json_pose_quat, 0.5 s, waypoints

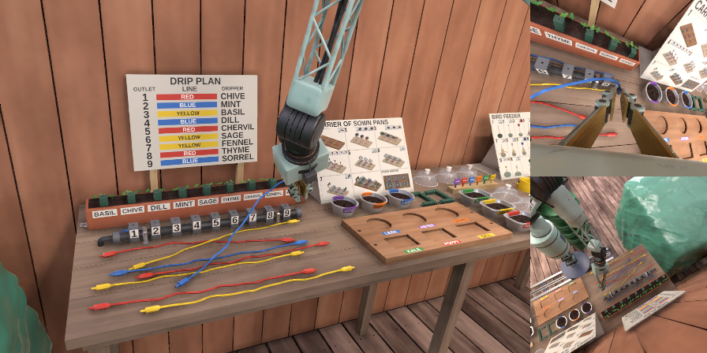R 286 -744 131, -34 -54 -77, -93 6 36, 11. Base. Camera 774 166 602, -35 -85 -38, -93 36 6
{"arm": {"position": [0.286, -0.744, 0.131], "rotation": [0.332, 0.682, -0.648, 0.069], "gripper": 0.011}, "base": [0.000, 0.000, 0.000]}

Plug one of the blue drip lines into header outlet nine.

{"arm": {"position": [0.295, -0.779, 0.131], "rotation": [0.273, 0.573, -0.754, 0.169], "gripper": 0.000}}
